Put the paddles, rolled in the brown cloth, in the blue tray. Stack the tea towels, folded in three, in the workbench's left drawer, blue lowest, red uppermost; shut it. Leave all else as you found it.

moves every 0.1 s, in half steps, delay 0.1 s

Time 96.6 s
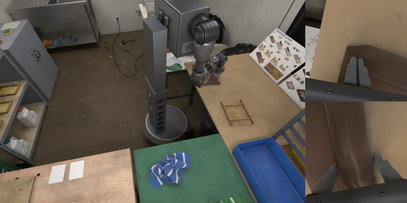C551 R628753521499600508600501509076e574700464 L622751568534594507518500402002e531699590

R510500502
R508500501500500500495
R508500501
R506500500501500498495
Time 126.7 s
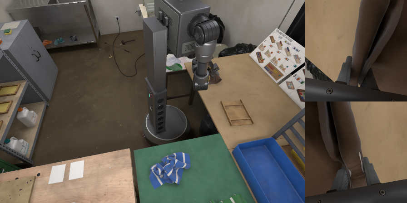C551 R634747522564576513576435507029e574701453 L630747558565576505425565494019e519701566

R504492500503500465500e455502500 L503492499502500467500
R504492501502500467500e458500503 L502492501502500467500
R502492501502500467500e459500506 L502492501503500465500
R502492501502500467500e469500507 L502492501503500465500
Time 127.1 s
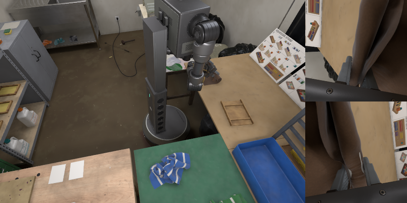C551 R635745522583554514554416505029e563701454 L631745558584554506446584496019e510701568

R502490501502500467500e477498510 L502492501502500467500
R503490499502500467500e476496517 L503492499502500467500
R503492499502500467500e479496522 L503492499503500465500
R503492499502500467500e483496526 L502492501502500467500
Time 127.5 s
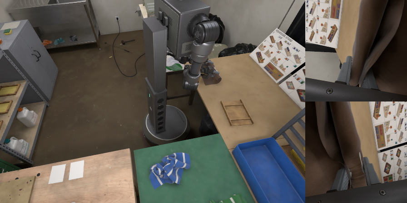C551 R635743522594532515532405503029e558701457 L632743558595531507469595498019e508701568

R500494500503500475500e489498523 L500492500503500475500
R498496499503500488500 L500496500503500488500
hold
hold
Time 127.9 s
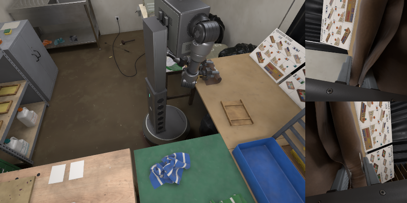C551 R635742522597518516517402502029e556700460 L632742558598517507483599499019e509701568

R500500500
hold
hold
hold
hold
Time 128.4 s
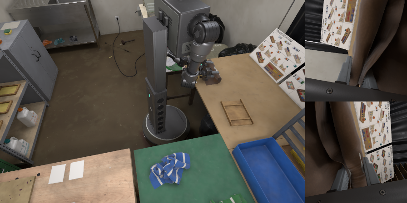C551 R635742522597517516517402502029e556700460 L632742558598517507483599499019e509701568

hold
hold
hold
hold
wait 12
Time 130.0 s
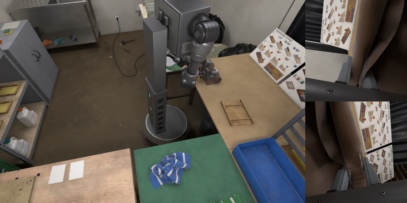C551 R635742522597517516517402502029e556700460 L632742558598517507483599499019e509701568

hold
hold
hold
hold
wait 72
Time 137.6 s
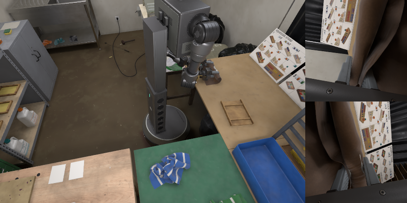C551 R635742522597517516517402502029e556700460 L632742558598517508483599499019e509701568

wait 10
L500498500500500500496
hold
L500500500
hold
hold
hold
hold
hold
hold
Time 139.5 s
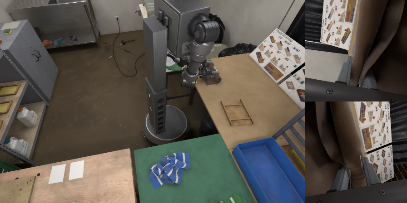C551 R635742522597517516517402502029e556700460 L632742558598517508483599499018e509701568

hold
hold
hold
L500500500500500500505
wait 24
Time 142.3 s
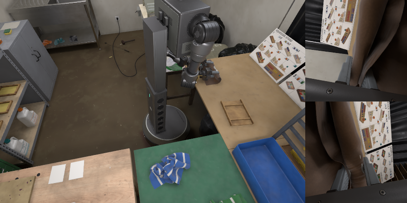C551 R635742522597517516517402502029e556700460 L632742558598517508483599499018e509701568

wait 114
R500496500500500500516
R500494500e492500499
Re490500498
R496496500
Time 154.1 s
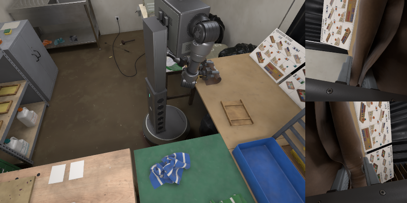C551 R635742522597517515517402502038e555700460 L632742558598517508483599499018e509701568

R475494497e477498493
R460490493499500502503e465496484 L500498500
R466488493500496511500e475498465
R485490494502492522503
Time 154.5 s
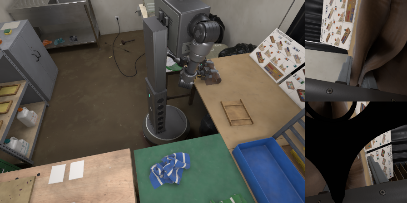C551 R630740522597518516518402502048e551700458 L632742558598517508483599499018e509701568

R495492496504488527500
R495492496504488527503
R494490498502488527500
R494490500502488527503
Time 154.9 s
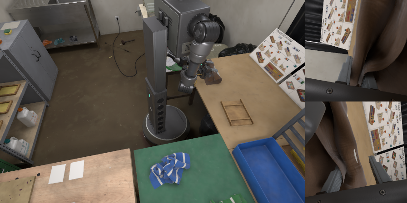C551 R628738520590538524538408502054e551700445 L632742558598517508483599499018e509701568

R493490497504488529500
R493492495504490529504
R501496498502494529500
R506500500502496529503
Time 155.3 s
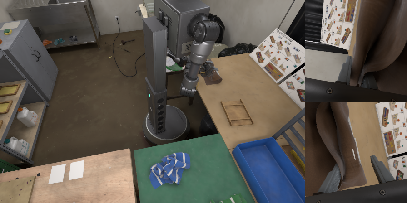C551 R626736520577555532557418504061e553700439 L632742558598517508483599499018e509701568

R508500501502496529500
R507500503501496530504
R506502500499498530500
R506500500499498530504
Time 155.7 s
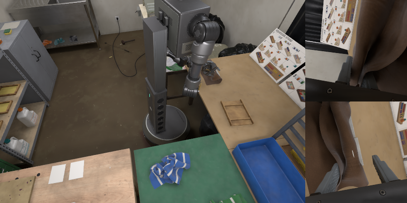C551 R628736520564569534572430505068e557700439 L632742558598517508483599499018e509701568

R506500502501498530500
R508500501501498530503
R508498501502498529500
R506498500499498530500
